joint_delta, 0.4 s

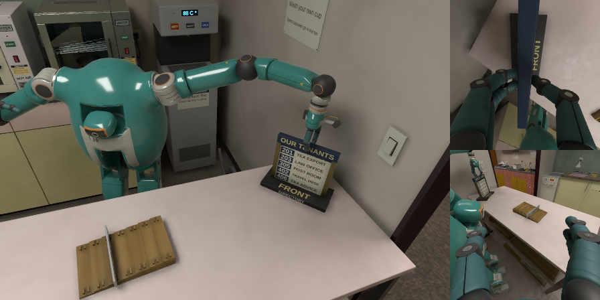R joints -1 56 51 132 128 -79 63, 276 -283 323, 41 86 -31, 91 -42 3, 126, tips 0 -75 146, 12 74 147, -12 74 147. L joints 79 115 -86 52 -69 94 -75, 203 777 229, -3 1 -100, 87 -50 -3, 17, tips 0 17 145, 12 -17 146, -12 -17 147. Torso joints 488. Base. Camera 1062 475 842, -80 0 -61, -3 100 4

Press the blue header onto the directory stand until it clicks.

L508495525483478528497516t500510500i500491500m500491500 B500500500
